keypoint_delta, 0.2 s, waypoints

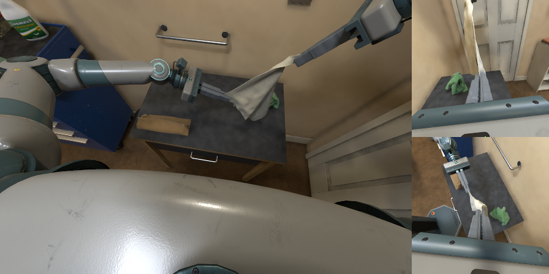R 250 278 350, -38 88 29, 65 3 76, 2. L 80 472 383, 93 34 -14, -15 -1 -99, 2. Base. Camera 1471, 0 91 41, 100 0 0

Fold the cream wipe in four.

R522503503500506474497505487 L507475496488529505487529496 B500500500
